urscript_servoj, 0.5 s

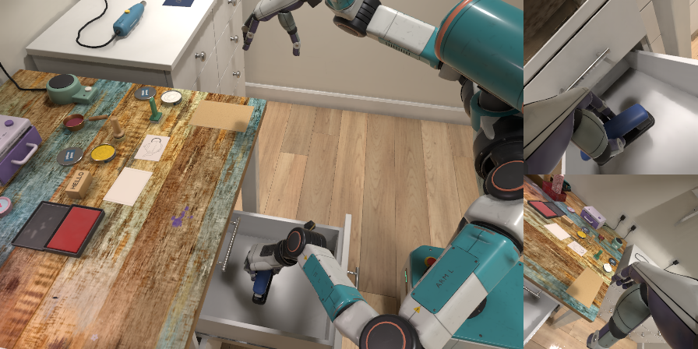R joints 115 26 -50 98 62 -115 56, 619 -84 642, 0 0 -100, 100 0 0, 93, tips 15 -10 122, 21 103 119, 4 105 123, -13 105 119, -28 101 98. L joints 69 52 -83 108 21 -54 69, 581 176 132, 1 0 -100, -99 13 -1, 30, tips 16 -21 122, 21 -67 123, 4 -66 123, -13 -66 119, -28 -62 108. Torso joints 100. Camera 465 730 1119, 14 -66 -73, -98 -21 -1
servoj([1.9997, 0.4545, -0.8767, 1.7170, 1.0850, -2.0117, 0.9720]) # right
rq_move(0) # right
set_thumb([0.015, -0.010, 0.122]) # right
set_index([0.021, 0.103, 0.119]) # right
set_middle([0.004, 0.105, 0.123]) # right
set_ring([-0.013, 0.105, 0.119]) # right
set_little([-0.028, 0.101, 0.098]) # right
servoj([1.2047, 0.9096, -1.4553, 1.8856, 0.3739, -0.9469, 1.1957]) # left
rq_move(172) # left
set_thumb([0.016, -0.021, 0.122]) # left
set_index([0.021, -0.067, 0.123]) # left
set_middle([0.004, -0.066, 0.123]) # left
set_ring([-0.013, -0.066, 0.119]) # left
set_little([-0.028, -0.062, 0.108]) # left
set_torso([0.100])

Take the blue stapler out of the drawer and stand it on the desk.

servoj([1.9995, 0.4547, -0.8769, 1.7181, 1.0846, -2.0117, 0.9726]) # right
servoj([1.3722, 1.0789, -1.3546, 2.1690, 0.6435, -1.1442, 1.1051]) # left
rq_move(213) # left
set_thumb([0.016, -0.042, 0.116]) # left
set_index([0.021, -0.053, 0.120]) # left
set_middle([0.005, -0.060, 0.121]) # left
set_ring([-0.012, -0.065, 0.119]) # left
set_little([-0.028, -0.065, 0.108]) # left
